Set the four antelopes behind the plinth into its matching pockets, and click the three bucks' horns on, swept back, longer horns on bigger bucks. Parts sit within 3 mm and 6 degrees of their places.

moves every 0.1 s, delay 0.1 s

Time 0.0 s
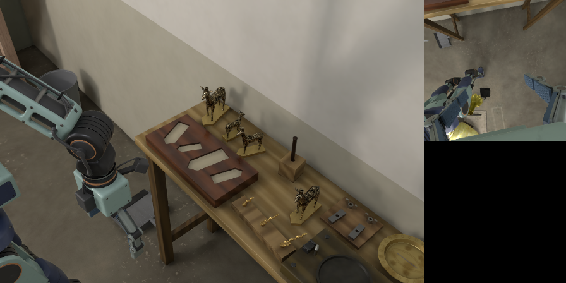C543 R448699390501600500572499430138e374583405

hold
B501498500
B504494500
B509489500
B513484500
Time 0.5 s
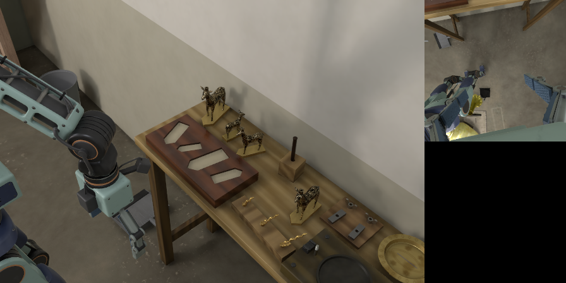C543 R452699389501600500572499430138e377583405

B516478500
B520474500
B523470500
B525467500
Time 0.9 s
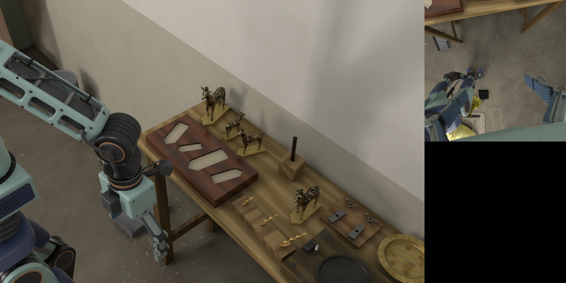C543 R465699388501600500572499430138e390583403

B526465500
B527464500
B527465500
B526465500
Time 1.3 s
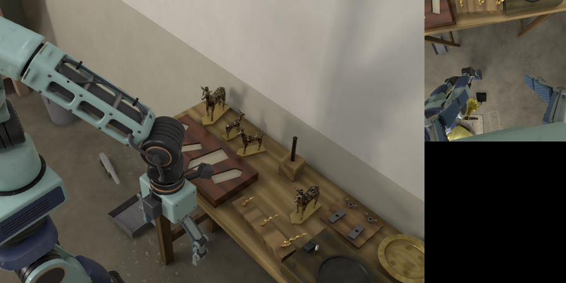C543 R487699385501600500572499430138e410583401

B525467500
B524469500
B521472500
B518475500
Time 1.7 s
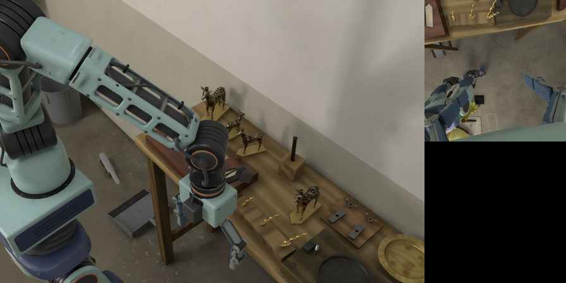C543 R501699383501600500572500430138e427583399

B515480500
B512485500
B507491500
hold
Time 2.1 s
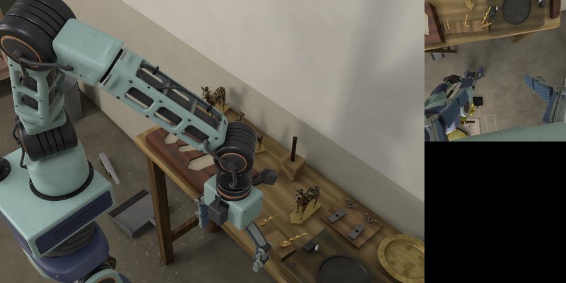C543 R510699382500600500572500430138e436583397

hold
hold
hold
hold
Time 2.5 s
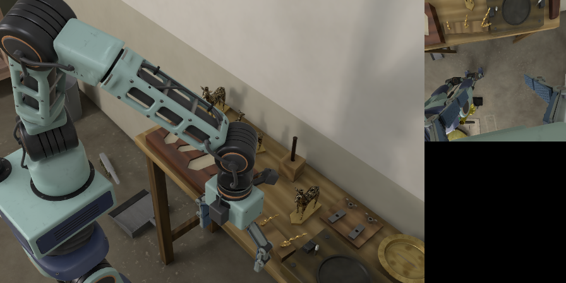C543 R510699382501600500572499430138e435583397

hold
R503502504
R508504509
R514507517
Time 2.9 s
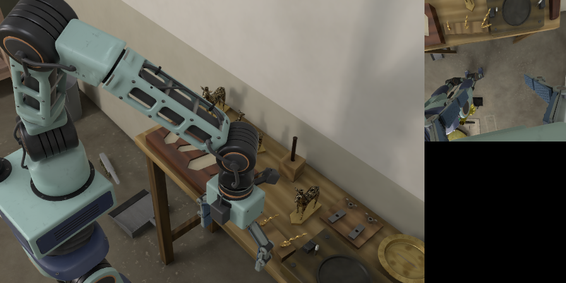C543 R511699384501600500572499430138e437584397

R520509525500500500460
R527513533500500500460
R532516539500500500460
R535517544500501499460
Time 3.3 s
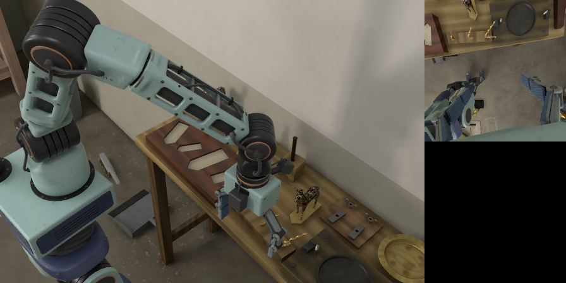C543 R523705398500600500572500430115e448588398

R536517545500501499460e536518506
R536517545500501499460e537521508
R536518545500501500469e538523513
R536518545e537524517
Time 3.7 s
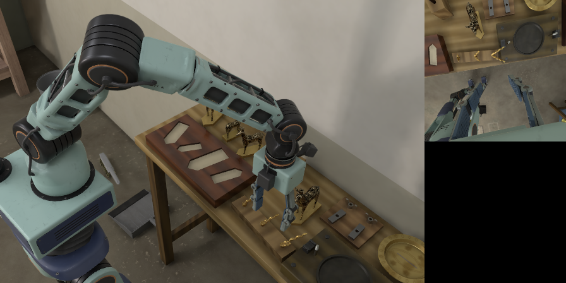C543 R539713418500600500570500429057e465597402

R536517545e536525520
R537517546500501499500e535528523
R536517545e532530525
R536518544e531532527
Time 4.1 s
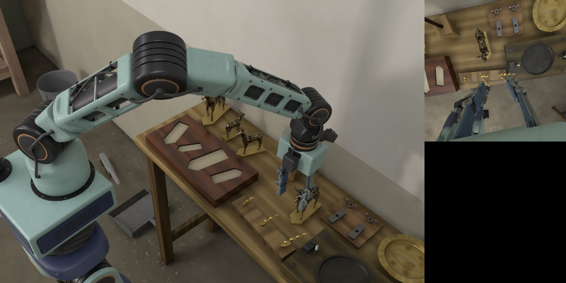C543 R556721440499600500569500428055e481610412

R534516541e527532527
R529514536e522530525
R523511529e516526522
R516507518e510518515
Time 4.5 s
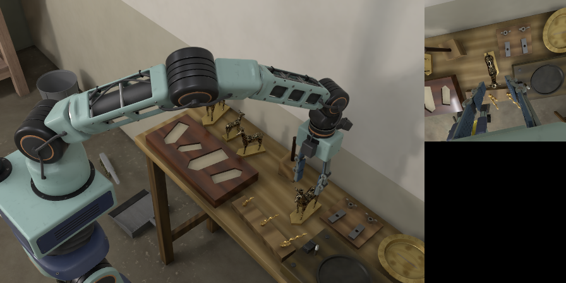C543 R567727454499600500569500428055e491624423

R510504510500501499500
R505502505
R502501502500500499500
R501500500
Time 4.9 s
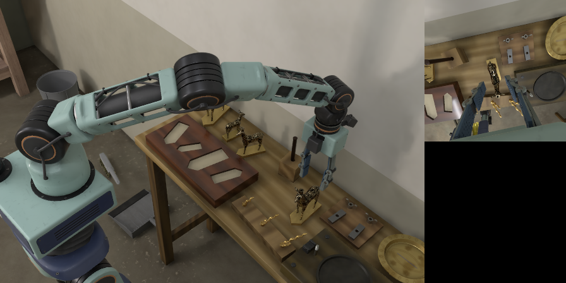C543 R570728457500600500569500428055e493628426

hold
hold
R499504501
R498510501
R498518501
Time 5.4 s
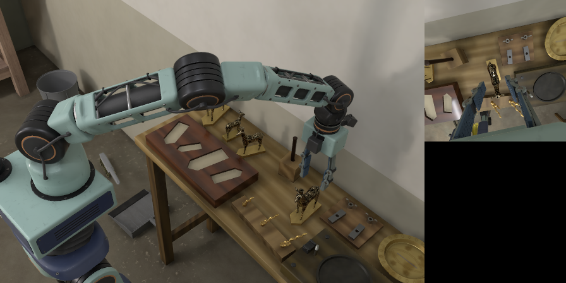C543 R570729457501600500569499428055e493628426

R498524501
R498528501
R498530501
R499528501
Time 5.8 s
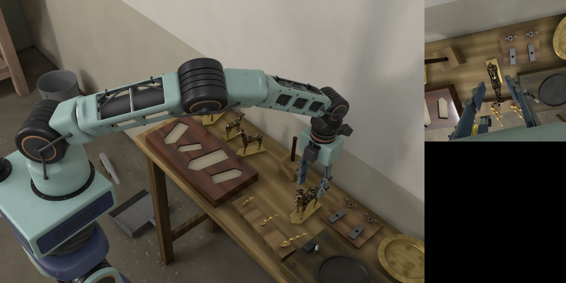C543 R569740457500600500569500428055e495633427

R500523500
R500516500
R500510500500499499460
R500504500500499500460
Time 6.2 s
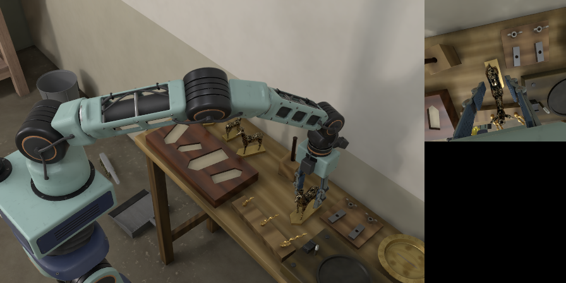C543 R569749457500600500569500428055e497637428

R500501500500500500460
R500500500500500500460
R500500500500500500467
hold
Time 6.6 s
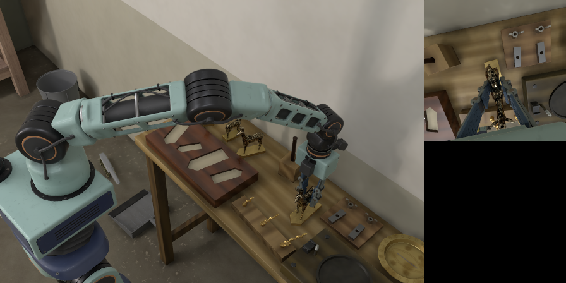C543 R569750457501600500569499428028e497638428

R500499500
R499497501
R497494502
R492490506
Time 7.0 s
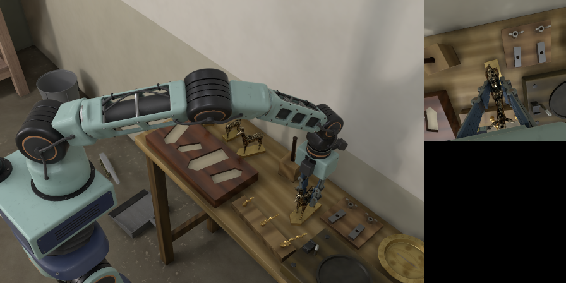C543 R568750458500600500569500428028e497637428

R487485511
R477482518e491475501
R469478523e488470503
R461478530e485466509
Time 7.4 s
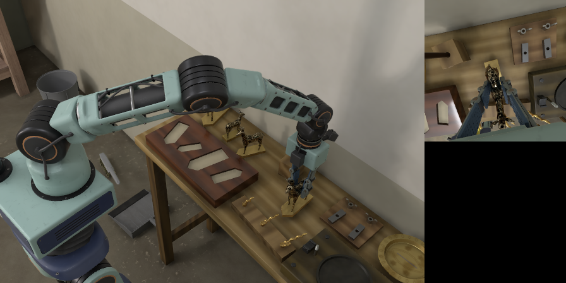C543 R559743465501600500569499428028e493626429

R457480533e484468512
R453484536
R454485536
R453487537
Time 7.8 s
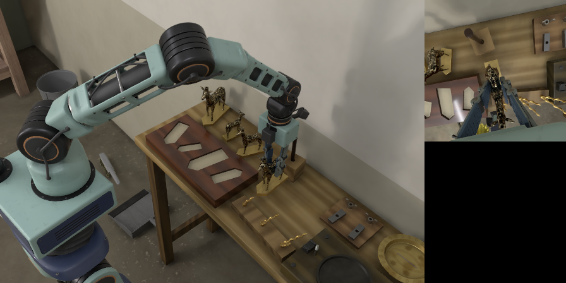C543 R537736482501600500569499428028e485613435

R454490537
R455493538500499501500
R456494538e488489521
R455495539500498501500e488491522
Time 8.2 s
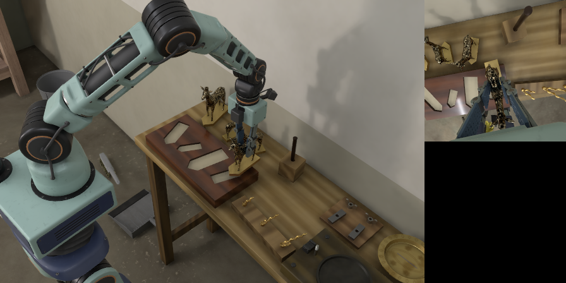C543 R517735499500600500570500429028e478606445

R455496539500497500500e487493524
R455496539500496500500
R454496539501494500500
R455497538501492501500
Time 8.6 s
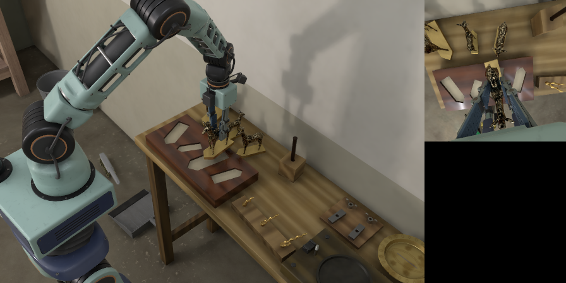C543 R499734515501600500574499433028e472603457

R455497537500491501500
R456497537500490500500
R457496537501489500500
R465496530500490500500e493504519
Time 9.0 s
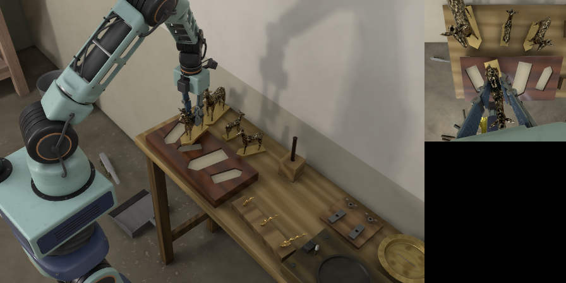C543 R480734531501600500583500445028e466603468

R472497524500492501500
R481498515501495501500
R488497509501497500500
R495496504
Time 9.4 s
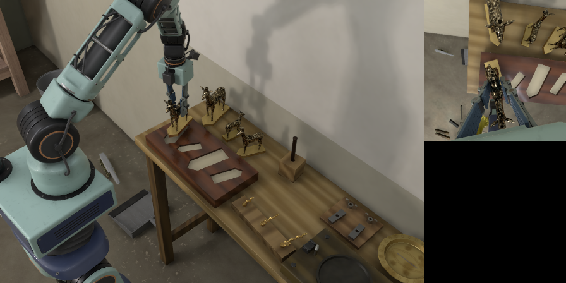C543 R471734539500600501588500453028e464605473

hold
R500497500
hold
hold
hold
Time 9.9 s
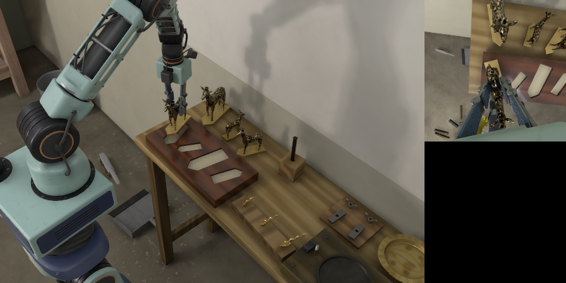C543 R470734539500600500588500453028e464605474

hold
R498500497
R496503495
R495507494500500499500
R495509495
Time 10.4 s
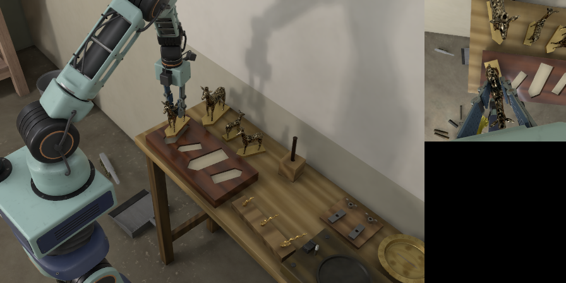C543 R469736538501600501588499453028e464605474

R497510496
R499509498
R499507499
R499503500
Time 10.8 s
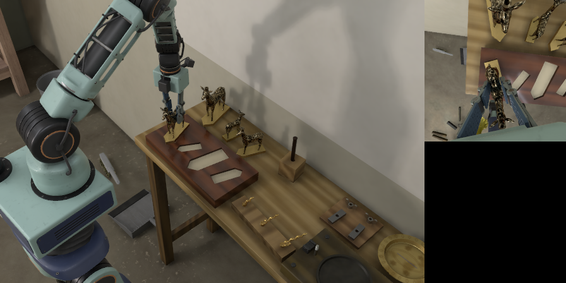C543 R468741537501600500588499453028e464607477

R500500500
hold
hold
R500498500
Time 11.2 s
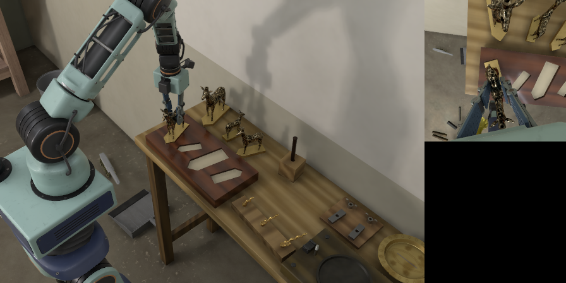C543 R468741537501600501588500453028e464607476

hold
hold
hold
R500497500
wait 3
R500500500500500500521
hold
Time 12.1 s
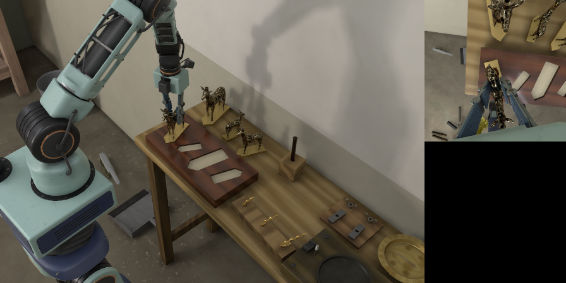C543 R468741537501600501588499453029e464607477

hold
hold
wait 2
R500499499
R499497500
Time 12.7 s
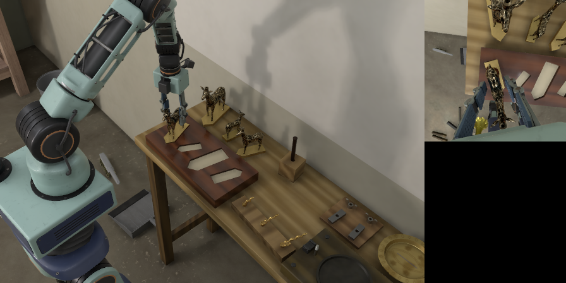C543 R468741537501600501588499453049e464607476

R499492501
R501482501500502500500
R504474500500504500497
R511473501500506500500
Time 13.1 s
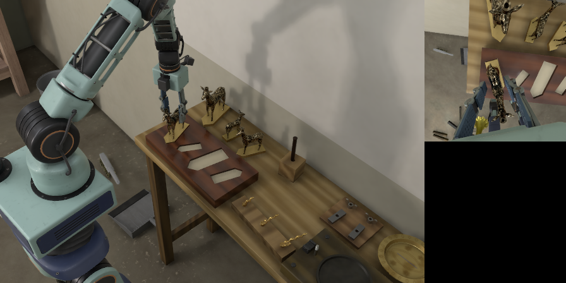C543 R469736537501600501587499451049e462603474

R521477502500509500500
R533487504500512500500
R542498505500514501500
R550509506500515501500
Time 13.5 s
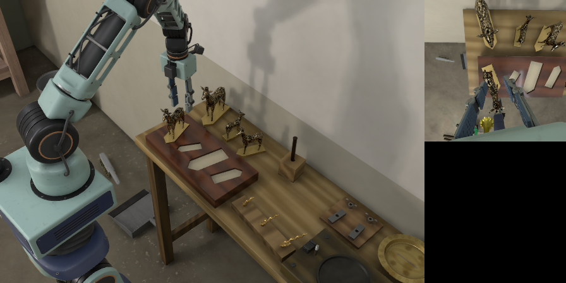C543 R480728538501600501579499438046e465603471

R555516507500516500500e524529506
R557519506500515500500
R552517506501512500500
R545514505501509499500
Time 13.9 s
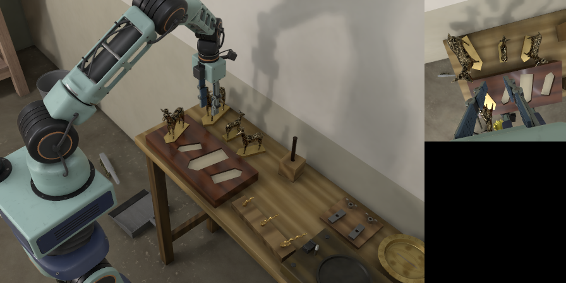C543 R503734541500600500563500422046e475617474

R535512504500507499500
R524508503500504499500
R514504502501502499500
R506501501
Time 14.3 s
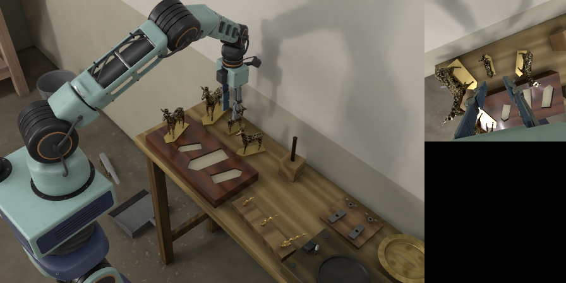C543 R517739542500600500556500417046e479625476

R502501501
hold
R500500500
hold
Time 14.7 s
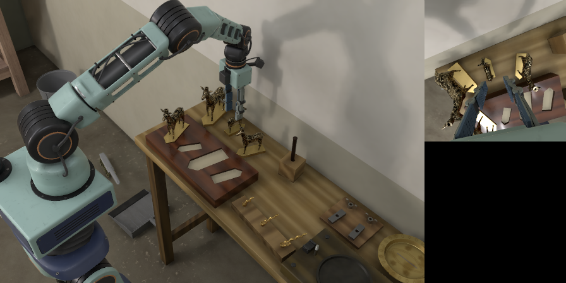C543 R518739542500600501555500417046e479625476

hold
R500500501
R501500503
R502500506
R502500508
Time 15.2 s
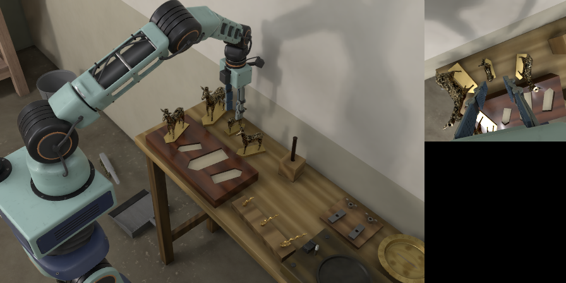C543 R519739544500600501555500417046e479626477

R503500510500499500500
R503500510
R502500509
R502501507
